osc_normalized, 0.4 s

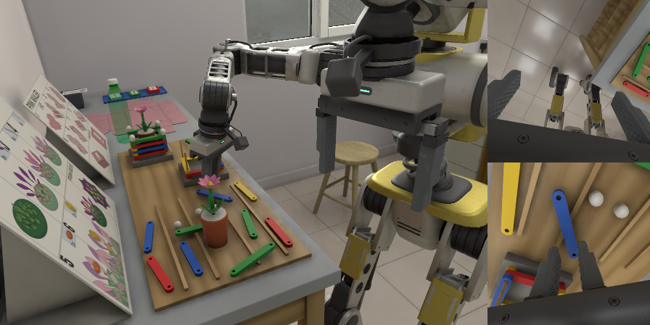R 383 -319 956, 7 -19 -98, 93 36 0, 21. L 447 140 1152, 0 0 -100, 0 -100 0, 110. Base. Camera 770 339 1355, -54 -72 -43, -78 62 -7

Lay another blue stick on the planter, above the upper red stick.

[-0.001, 0.013, -0.039, 0.000, 0.000, 0.000, 0.61, 0.000, 0.000, 0.000, 0.000, 0.000, 0.000, -1.00, 0.000, 0.000, 0.000]
